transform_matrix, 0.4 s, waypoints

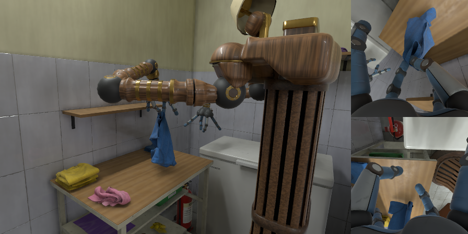R 540 -434 219, 8 9 -99, -71 70 0, 50, tips 0 -35 179, 146 0 158, 0 35 179, -145 0 158. L 596 14 403, -3 -33 -94, 3 94 -33, 1, tips 0 9 181, 116 0 177, 3 -11 183, -116 0 177. Base. Camera -207 993 592, 57 -80 -17, -81 -58 3
right matrix: -0.697 -0.713 0.084 0.540 -0.707 0.702 0.088 -0.434 -0.122 0.002 -0.993 0.219; gripper: 0.050; thumb: 0.000 -0.035 0.179; index: 0.146 0.000 0.158; middle: 0.000 0.035 0.179; ring: -0.145 0.000 0.158
left matrix: -0.999 0.029 -0.025 0.596 0.036 0.943 -0.331 0.014 0.014 -0.332 -0.943 0.403; gripper: 0.001; thumb: 0.000 0.009 0.181; index: 0.116 0.000 0.177; middle: 0.003 -0.011 0.183; ring: -0.116 0.000 0.177
base: 0.000 0.000 0.000

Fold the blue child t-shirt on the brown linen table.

right matrix: -0.696 -0.712 0.087 0.540 -0.707 0.702 0.089 -0.435 -0.124 0.001 -0.992 0.219; gripper: 0.049; ring: -0.146 0.000 0.158
left matrix: -0.972 -0.231 -0.039 0.592 -0.193 0.885 -0.424 0.023 0.132 -0.405 -0.905 0.407; gripper: 0.000; thumb: 0.000 -0.005 0.174; middle: 0.000 0.009 0.172
